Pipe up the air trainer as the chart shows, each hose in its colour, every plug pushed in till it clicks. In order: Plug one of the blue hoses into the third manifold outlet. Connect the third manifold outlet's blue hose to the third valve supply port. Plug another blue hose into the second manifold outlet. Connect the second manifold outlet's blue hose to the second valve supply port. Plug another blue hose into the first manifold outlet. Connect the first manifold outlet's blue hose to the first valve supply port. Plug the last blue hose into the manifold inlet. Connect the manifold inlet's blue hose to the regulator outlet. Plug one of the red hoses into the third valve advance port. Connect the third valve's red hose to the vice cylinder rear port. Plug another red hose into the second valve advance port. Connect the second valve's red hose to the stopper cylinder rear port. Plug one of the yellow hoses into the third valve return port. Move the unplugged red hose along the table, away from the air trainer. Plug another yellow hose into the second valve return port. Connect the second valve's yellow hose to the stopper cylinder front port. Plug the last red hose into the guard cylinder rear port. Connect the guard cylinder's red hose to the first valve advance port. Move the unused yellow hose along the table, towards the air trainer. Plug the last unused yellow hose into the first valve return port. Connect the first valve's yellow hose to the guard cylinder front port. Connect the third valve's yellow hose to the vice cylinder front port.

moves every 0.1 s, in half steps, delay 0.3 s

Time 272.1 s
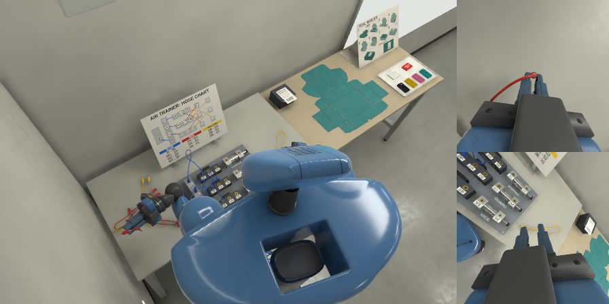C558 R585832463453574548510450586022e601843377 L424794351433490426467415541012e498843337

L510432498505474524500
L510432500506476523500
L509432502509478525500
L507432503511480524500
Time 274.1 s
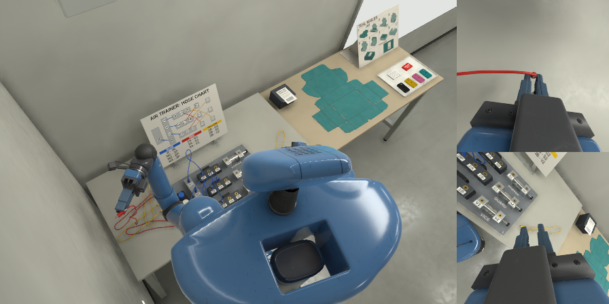C558 R585832463453574548510450586022e601843377 L430748351478495402507400504012e463824382

hold
hold
hold
hold
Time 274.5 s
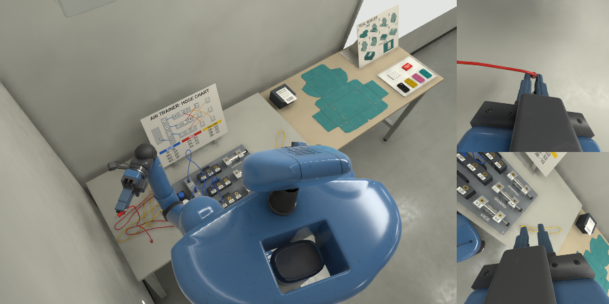C558 R585832463453574548510450586022e601843377 L430748351478495402507400504012e463824382

hold
hold
hold
hold
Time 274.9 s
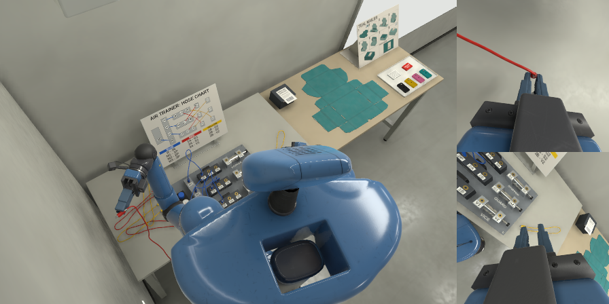C558 R585832463453574548510450586022e601843377 L430748351478495402507400504012e463824382

hold
hold
hold
hold
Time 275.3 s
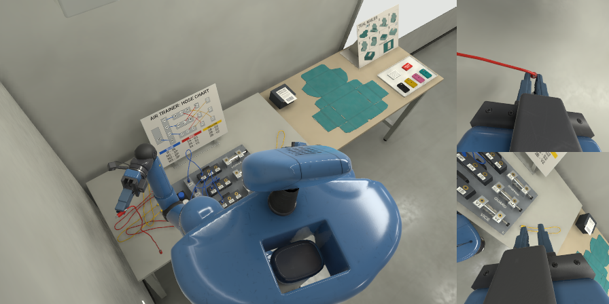C558 R585832463453574548510450586022e601843377 L430748351478495402507400504012e463824382

hold
hold
hold
hold
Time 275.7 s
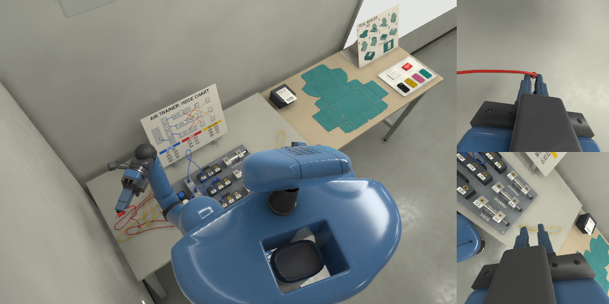C558 R585832463453574548510450586022e601843377 L430748351478495402507400504012e463824382

hold
hold
hold
hold
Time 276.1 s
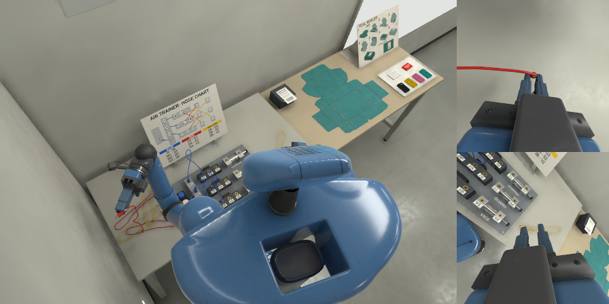C558 R585832463453574548510450586022e601843377 L430748351478495402507400504012e463824382

hold
hold
hold
hold
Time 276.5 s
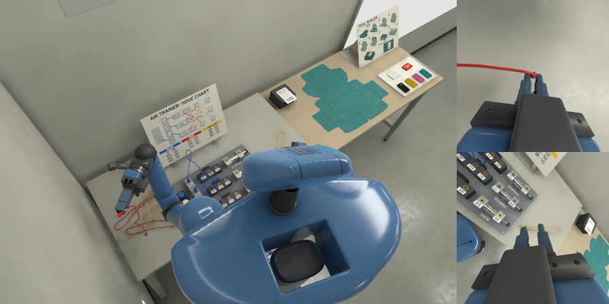C558 R585832463453574548510450586022e601843377 L430748351478495402507400504012e463824382

hold
hold
hold
hold
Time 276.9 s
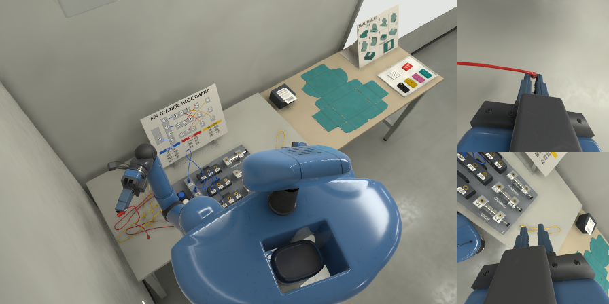C558 R585832463453574548510450586022e601843377 L430748351478495402507400504012e463824382

hold
hold
hold
hold
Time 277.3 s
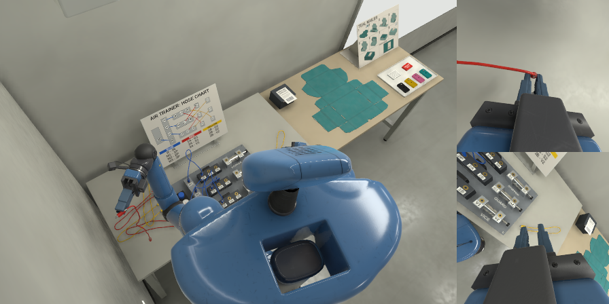C558 R585832463453574548510450586022e601843377 L430748351478495402507400504012e463824382

hold
hold
hold
hold
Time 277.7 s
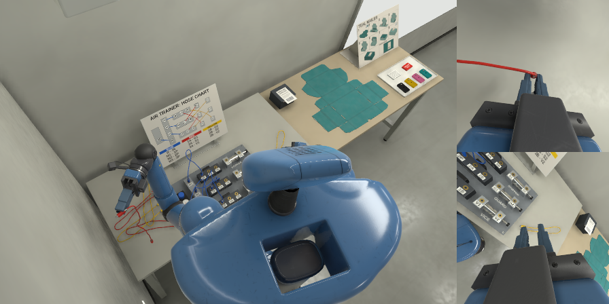C558 R585832463453574548510450586022e601843377 L430748351478495402507400504012e463824382

hold
hold
hold
hold
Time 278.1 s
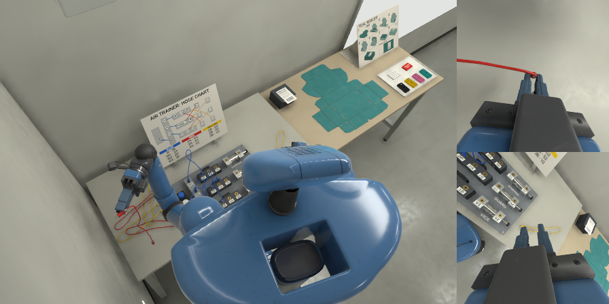C558 R585832463453574548510450586022e601843377 L430748351478495402507400504012e463824382

hold
hold
hold
hold
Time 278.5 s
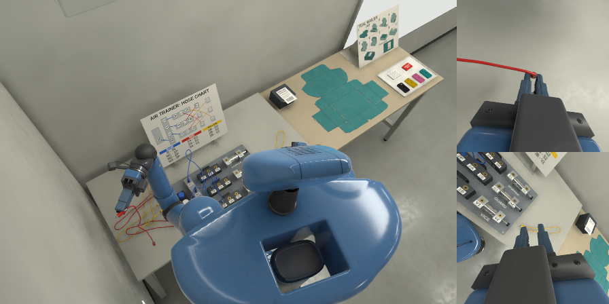C558 R585832463453574548510450586022e601843377 L430748351478495402507400504012e463824382

hold
hold
hold
hold
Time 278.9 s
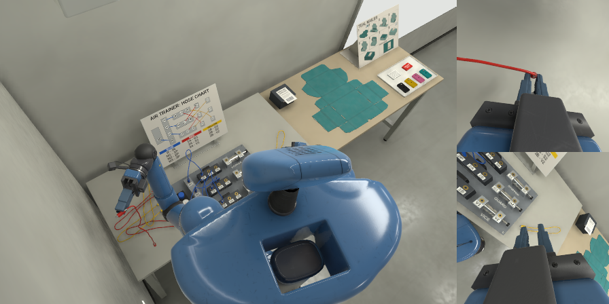C558 R585832463453574548510450586022e601843377 L430748351478495402507400504012e463824382

hold
hold
hold
hold
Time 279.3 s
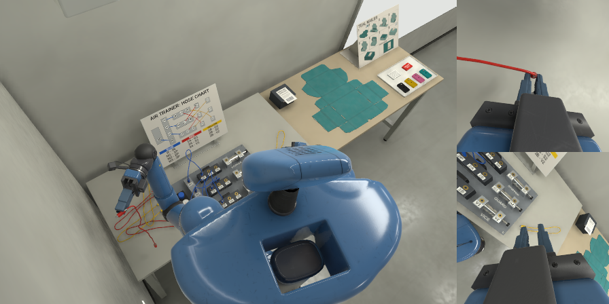C558 R585832463453574548510450586022e601843377 L430748351478495402507400504012e463824382

hold
hold
hold
hold
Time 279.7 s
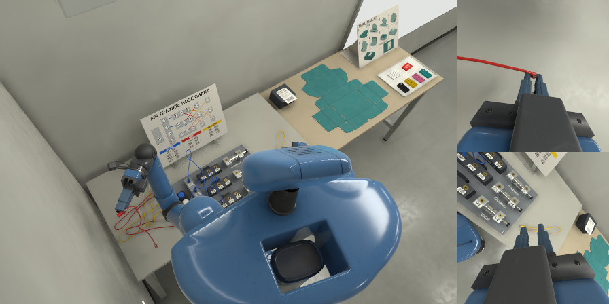C558 R585832463453574548510450586022e601843377 L430748351478495402507400504012e463824382

hold
hold
hold
hold
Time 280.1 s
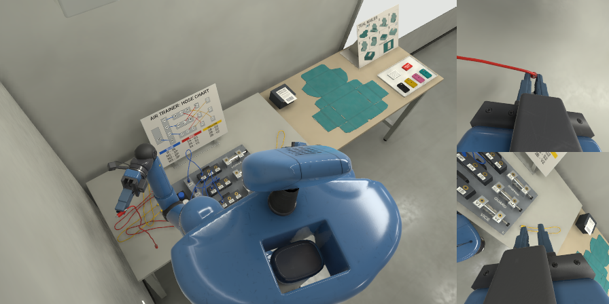C558 R585832463453574548510450586022e601843377 L430748351478495402507400504012e463824382

hold
hold
hold
hold
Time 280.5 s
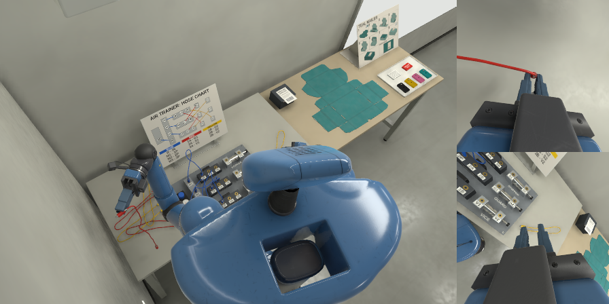C558 R585832463453574548510450586022e601843377 L430748351478495402507400504012e463824382

hold
hold
hold
hold
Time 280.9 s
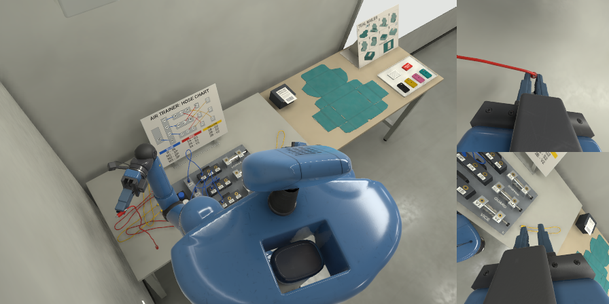C558 R585832463453574548510450586022e601843377 L430748351478495402507400504012e463824382

hold
L499498504
L496498509
L491500516
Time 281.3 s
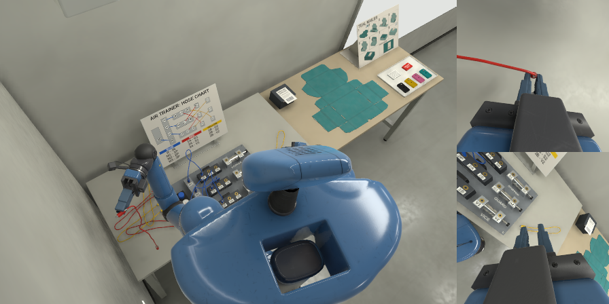C558 R585832463453574548510450586022e601843377 L430748351478495402507400504012e463824382

L488500523
L483500530
L479500539
L473500548502504500500
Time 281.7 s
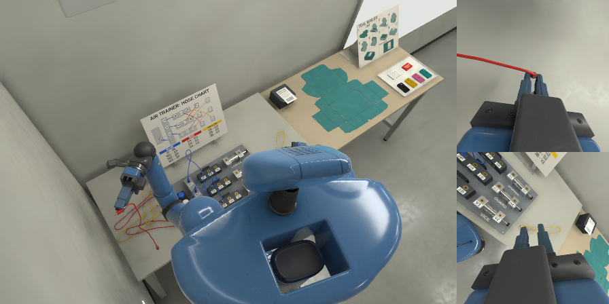C558 R585832463453574548510450586022e601843377 L428748353479495402506400504012e462823383

L468498555502512498500
L460498567500528492500
L450500577499544484500
L444502588498556480500
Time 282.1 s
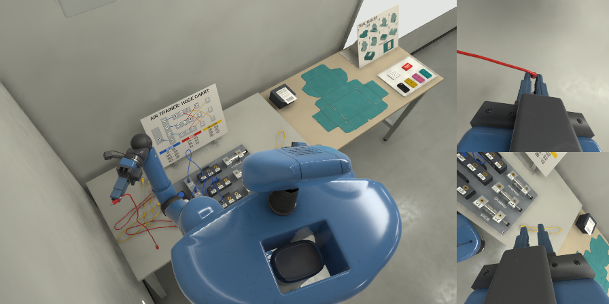C558 R585832463453574548510450586022e601843377 L423748363476496403506400503012e461820387

L440504599498562478500
L435506608499564474500
L432510615499564472500
L436512612497558472500
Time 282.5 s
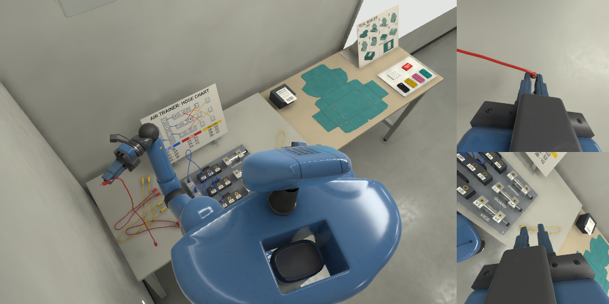C558 R585832463453574548510450586022e601843377 L412748381445500417495400504012e464817393

L443512605495550474500
L449510595494542477500
L456510588492536479500
L460510577494532481500
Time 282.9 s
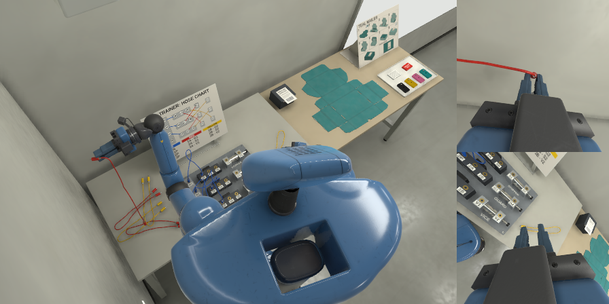C558 R585832463453574548510450586022e601843377 L398751406416513448478403512012e466812399

L464510566495526483500
L470508557493522485500
L475508548494518489500
L481508536497512493500
